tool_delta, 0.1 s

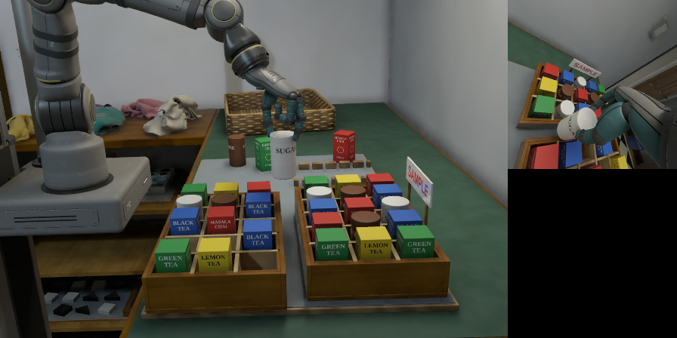R 40 217 859, 0 100 1, 78 0 -62, 24, tips 13 14 104, 13 65 105, 5 37 55. Base. Camera 415, -1 31 95, 100 4 0

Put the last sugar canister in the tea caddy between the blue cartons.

R447511498499499523485t500507499i501493499m500500501 B500500500
